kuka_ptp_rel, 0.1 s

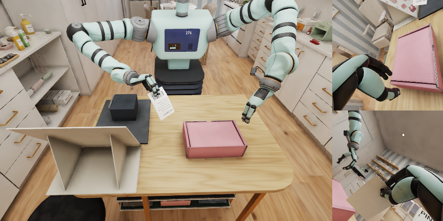R joints 79 82 -88 121 99 33 -32, 534 -137 194, 58 58 -57, 38 43 82, 0, tips 12 37 103, 17 44 104, 2 44 104. L joints 130 51 -147 81 -2 30 110, 623 201 146, 0 0 -100, -69 72 0, 30, tips 12 -18 104, 18 -61 105, 3 -61 105. Torso joints 208. Base. Camera 1085 -115 565, -77 2 -64, 3 100 0

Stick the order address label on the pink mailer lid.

R: PTP_REL {A1 2.10, A2 -5.32, A3 -1.32, A4 0.13, A5 7.78, A6 8.36, A7 -11.69}
R: GRIP(0.2)
L: GRIP(30.6)
